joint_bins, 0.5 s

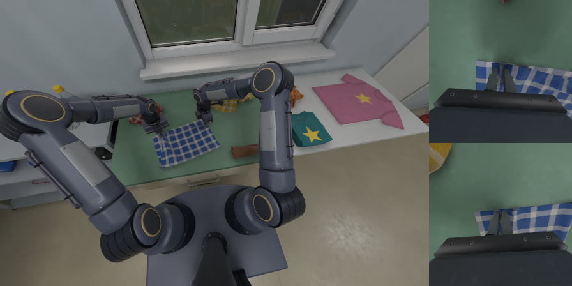R joints -7 58 16 80 -40 57 -62, 537 -50 775, 0 0 -100, -97 -26 0, 5. L joints 11 46 18 94 -44 52 -130, 507 195 775, 0 0 -100, 31 -95 0, 12. Torso joints 435. Base. Head -10 60. Camera 39 -11 1432, 49 -9 -87, -18 -98 0

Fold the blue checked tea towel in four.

128 131 128 121 129 131 126 58 131 126 128 130 128 127 125 59 128 128 128 128 128 128
